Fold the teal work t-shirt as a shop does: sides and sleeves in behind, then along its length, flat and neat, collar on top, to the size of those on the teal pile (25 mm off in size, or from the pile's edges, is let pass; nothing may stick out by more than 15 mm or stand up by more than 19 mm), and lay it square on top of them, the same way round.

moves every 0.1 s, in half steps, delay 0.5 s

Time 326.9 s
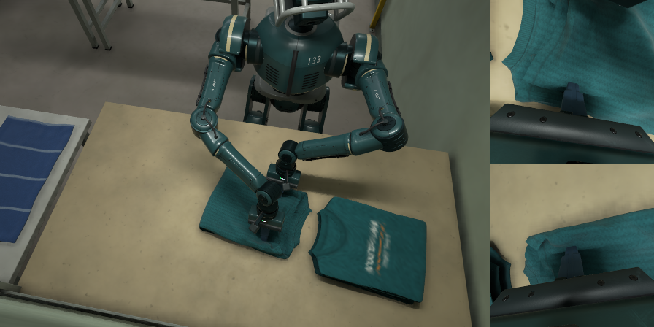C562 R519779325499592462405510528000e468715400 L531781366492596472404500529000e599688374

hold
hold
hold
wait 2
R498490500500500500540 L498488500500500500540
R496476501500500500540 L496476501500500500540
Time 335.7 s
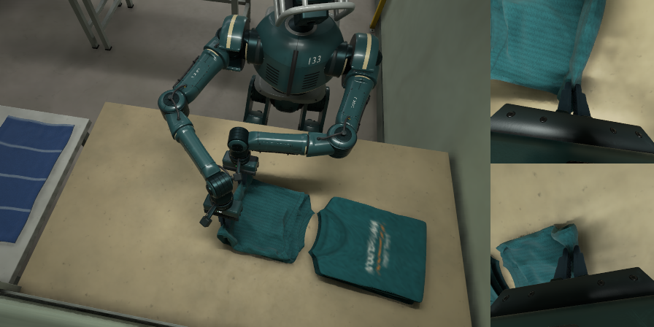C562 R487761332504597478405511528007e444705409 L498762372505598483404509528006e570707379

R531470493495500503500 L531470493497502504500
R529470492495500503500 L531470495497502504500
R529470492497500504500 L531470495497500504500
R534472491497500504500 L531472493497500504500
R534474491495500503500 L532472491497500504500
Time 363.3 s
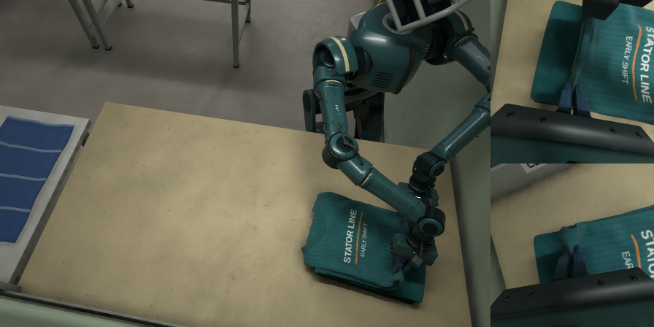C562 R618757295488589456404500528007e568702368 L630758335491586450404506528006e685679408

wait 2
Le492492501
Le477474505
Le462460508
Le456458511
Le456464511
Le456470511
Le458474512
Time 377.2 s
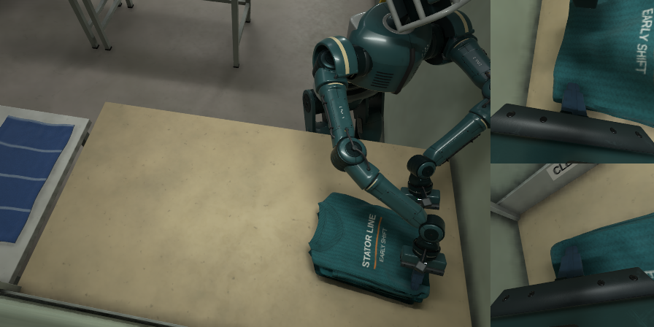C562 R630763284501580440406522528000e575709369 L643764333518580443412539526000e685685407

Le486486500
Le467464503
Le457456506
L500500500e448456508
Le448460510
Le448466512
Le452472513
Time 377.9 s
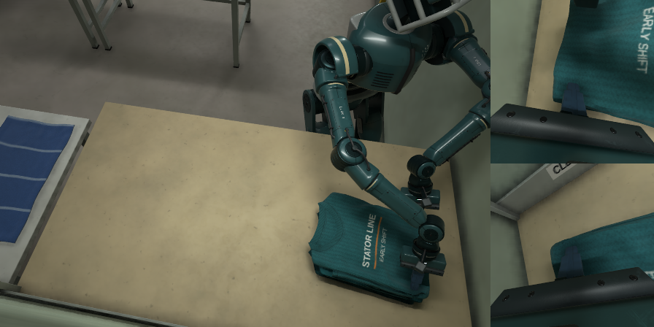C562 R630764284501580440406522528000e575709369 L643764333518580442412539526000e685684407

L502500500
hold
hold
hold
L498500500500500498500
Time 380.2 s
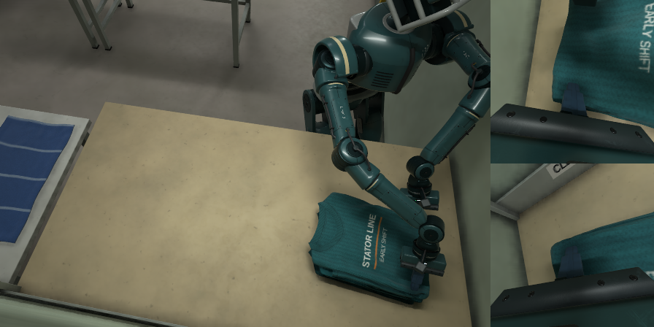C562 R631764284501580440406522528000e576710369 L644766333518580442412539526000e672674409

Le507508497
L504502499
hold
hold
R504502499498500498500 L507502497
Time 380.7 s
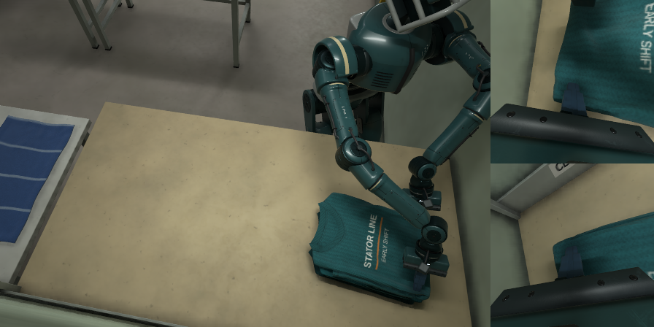C562 R633764284501580440406522528000e580710370 L645766333518580442412539526000e676676408

R509502497 L509502497500498498500e510510498
R511504496500500498500 L511502496499498496500e517516496
R513502496501500496500 L513502496499500496500
R513502496 L513502496499500496500
R513502496498500498500 L511502496499500496500e510510498
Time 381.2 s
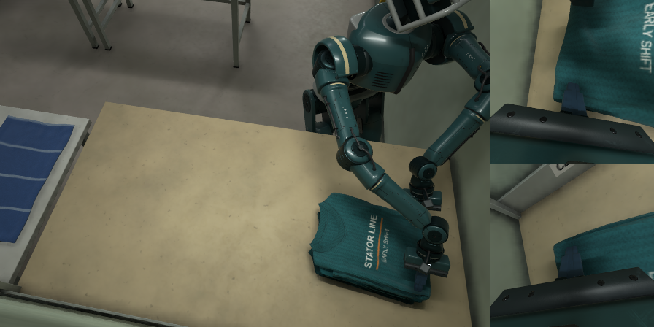C562 R633764284501580440406522528000e580710370 L645766333518580442412539526000e677677408

R513502496498500498500 L511502496499500496500e515516496
R510504498 L511502496e512512498
L506504499500500498500e508508499
R502502498 Le502502500
L502502498
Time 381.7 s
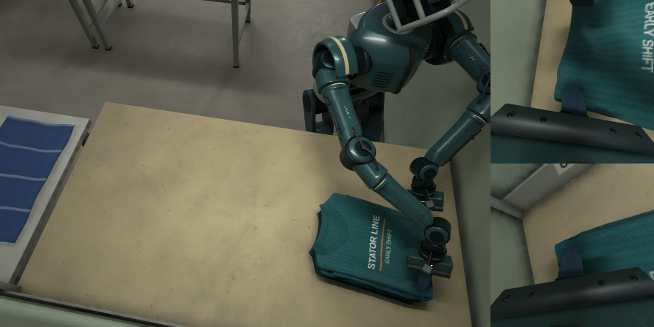C562 R636764283503580439407524528000e583710370 L648766332521578441413542525000e679679408

hold
hold
R500494498 L502494498
R500484498 L500486500e512498502
R498472500 L498474500e522504501
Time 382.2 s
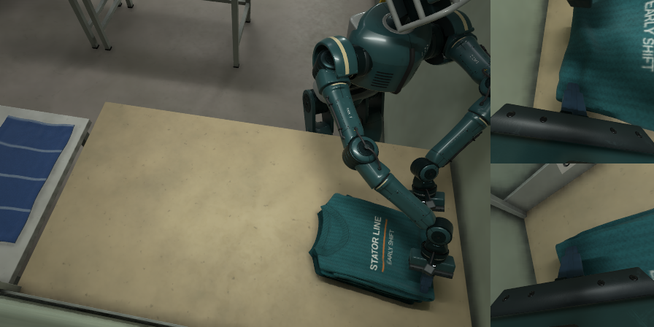C562 R638764282503579439407525528000e585711371 L649766332522578441414544525000e682681407

R496462499504500501500 L493464503500500502500e526498504
R496454499508498503500 L487456506499500504500e523492506
R500452502509498505500 L478452511499502504500e513484506
R498454502507498505500 L474452512499502506500
R497462504508498503500 L471454516
R495468503506500503500 L471456518497500504500
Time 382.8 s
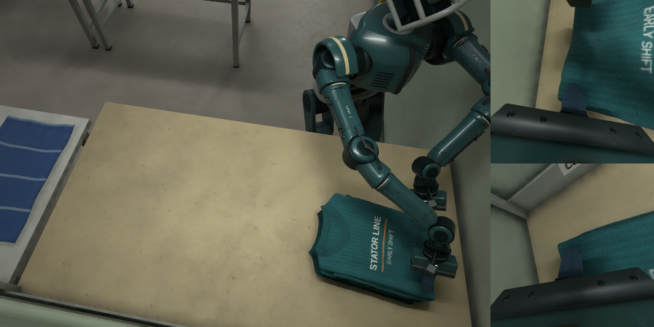C562 R638761283504579439407525527000e584709370 L649763332522578441414544525000e684681407

R495472503505500505500 L471460520497500506500
R495478503 L473464518
R497486506504500503500 L475470516499502504500
R495492503 L479480515
R498494502502500502500 L488486510
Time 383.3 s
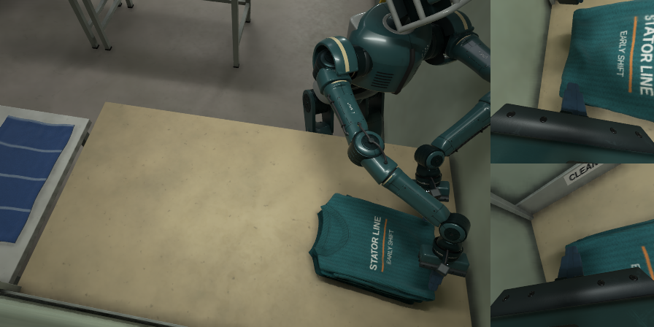C562 R637749283502583445406520527000e587702370 L643750335518578441412540526000e688676409

L493492505
hold
hold
hold
R500506498498500500500
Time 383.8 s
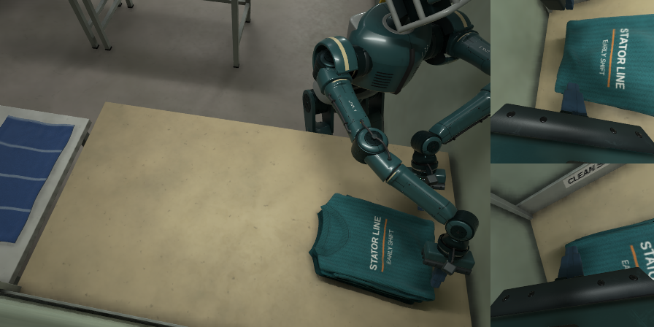C562 R636744284499585448405516528000e588699370 L636741340515578439411537526000e687670411

R503512496496500497500
R503520494495500495500
R503524492493502495500
R503532492491502495500
R505536491489502494500
R505536491489502492500
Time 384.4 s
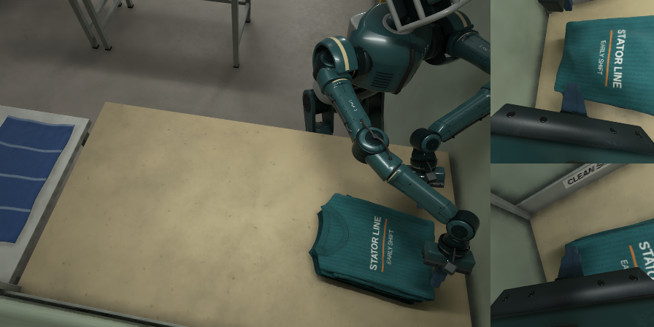C562 R636744284499585448405516528000e588699371 L636740340515578439411537526000e686670411

R505536493489502492500
R503536492491502495500
R503538494493500495500
R503534496
R500530498
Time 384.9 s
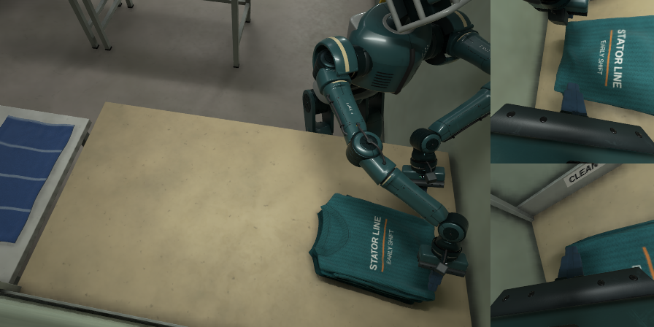C562 R637751282502581442407522528000e585704370 L636740340515578439411537526000e686670411

R500520498
R500516498
R496510501
R493506503
R490506502
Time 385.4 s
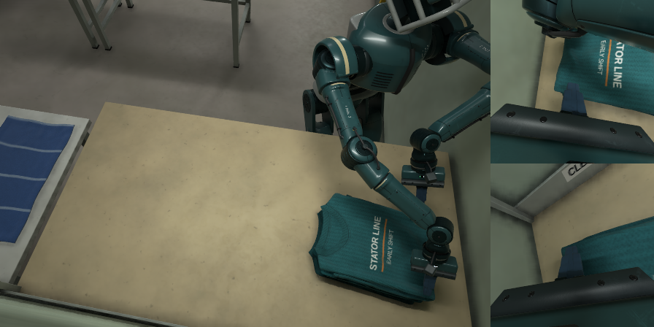C562 R638761280506577436408529527000e583710370 L636740340515578439411537526000e686670411

R490506502
R488504502
R486504502
R486504502
R490504502
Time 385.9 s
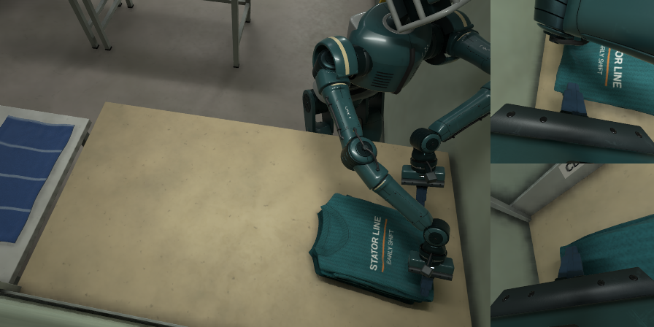C562 R638764280506576435408530526000e584711370 L636740340515578439411538526000e686670411

R492504501
R494504501
hold
hold
R496498499
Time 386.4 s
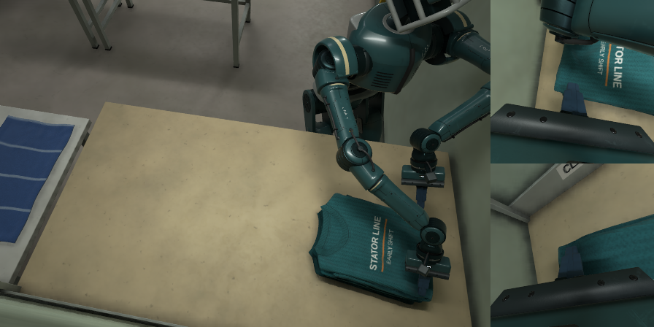C562 R636764281506576435408530526000e580711370 L636740340515578439411537526000e686670411

R496488499
R496476499502500502500
R500466502504500503500
R499458504508500503500
R499454504509498505500
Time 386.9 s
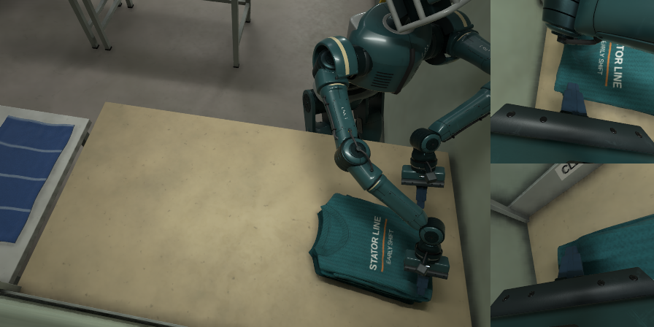C562 R635764281506576435408530526000e579711370 L636740340515578439411537526000e686670411

R495454507511498508500
R493454509511498508500
R490460511511498508500
R488468512511498508500
R488476510507500505500
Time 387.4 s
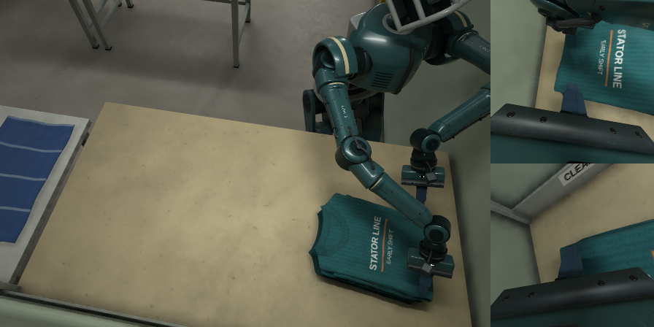C562 R634757281505578438408527527000e579707369 L636740340515578439411537526000e686670411

R491484509506500503500
R495490505
hold
hold
hold
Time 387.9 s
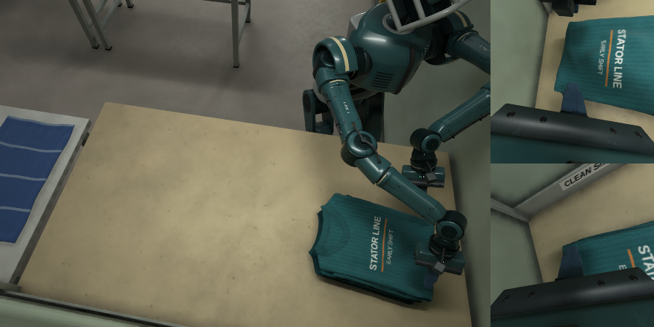C562 R632746284500584446405518527000e580700369 L636740340515578439411537526000e686670411

R490498502 L493498503500500502500
R477496507502500500500 L487496506
R462490508 L478492511499500504500
R452486513504500501500 L472488514499500506500
R439484515 L467486517501500506500
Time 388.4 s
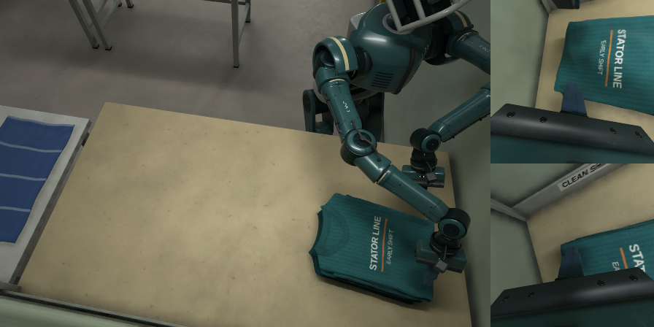C562 R631743285499585448405516528000e579699369 L636740340515578439411537526000e686670411

R433484518504500501500 L463484519501500506500
R429482517506498501500 L461484518501500508500
R429480517 L461484518501500508500
R429482517504500503500 L461484518501502508500
R428484519506500503500 L461484518501502508500
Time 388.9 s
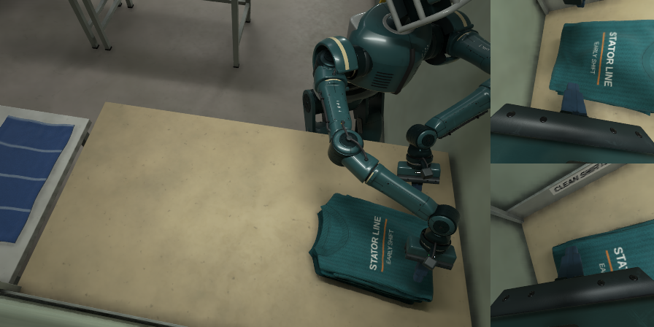C562 R622741288499586450405515528000e570698368 L630738343512578439410534526000e685669411

R431482518506500501500 L461484518501500506500
R431482518506500501500 L461484518501500506500
R435484516 L463484517501500506500
R443486514504500501500e459488516 L472488514499500506500
R458488510 L478490511499500506500
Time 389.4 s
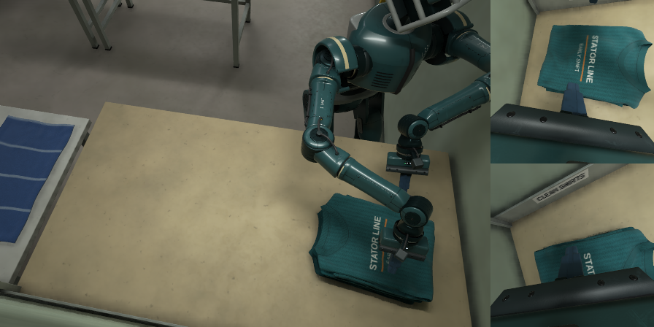C562 R602736292498588453405513528000e550696370 L620733348506580440408527527000e682667412

R472494508 L485494508
R485498504 L491498505
hold
hold
hold
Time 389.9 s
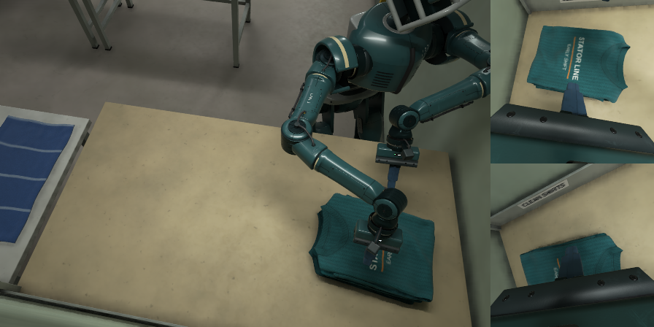C562 R585732297498590456405511528000e536694375 L610729353501580440406522527000e677666412

R509504497502500502540 L502506498502500502540
R517510493502500502540 L503514496504500503540
R528516488499500504540 L505522493503500505540
R533522485499500504536 L505528493505500505536
R539528484501500504500 L507536493507500505500
R543534482501500504500 L507540491507500507500
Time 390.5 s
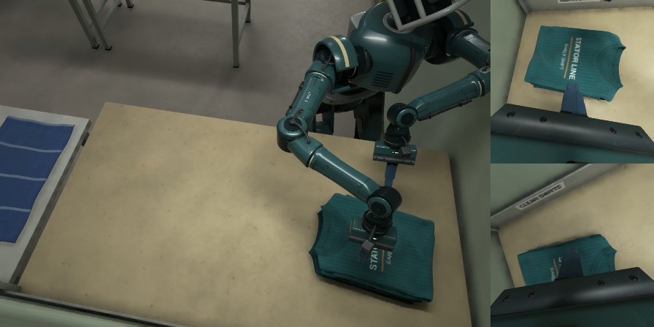C562 R582731297498590456405511528000e533693376 L609729353501580440406521527000e676665412

R543536482499500504500 L505544491507500507500
R539538484499500506500 L505544491507500507500
R535540485499500506500 L505544491507500507500
R535540485499500504500 L507544491507498507500
R532544487501500504500 L505548491507498507500e505528495
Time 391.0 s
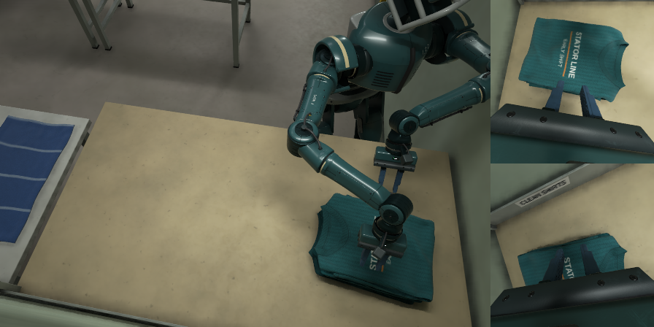C562 R590736294494590457404507528036e541695373 L610735352498583444405516528036e678670410

R530546488 L505548491507500507500e505528495
R524544489499500504500 L503544492507502507500
R519538493 L503538492505500505500
R515530494 L501530494504500503500
R509522497 L498522498504500503500
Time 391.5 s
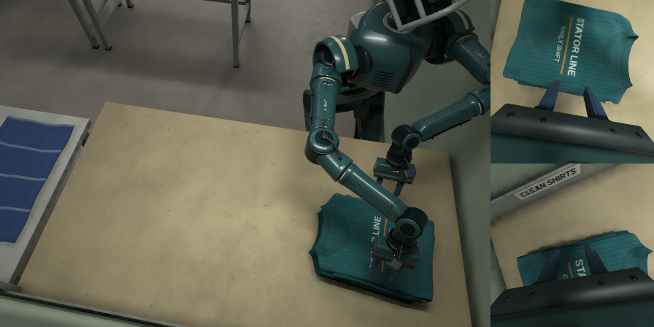C562 R600747290490590458404503528045e555699369 L612747349492586449404508528045e681678408

R504518499 L500518500
R500516500 L502518500
R500516500 L500516498
R500516500 L500516500
R500518500 L500516500
